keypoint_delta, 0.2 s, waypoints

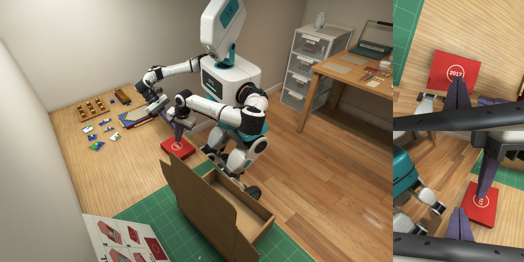R -164 758 896, 55 76 -35, -59 5 -81, 1. L -143 761 805, -23 97 9, -87 -24 44, 1. Base. Camera 1683, -4 66 75, 100 7 0

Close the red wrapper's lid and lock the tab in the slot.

R492480510519497528479501473 L516476480471492514530508485 B500500500
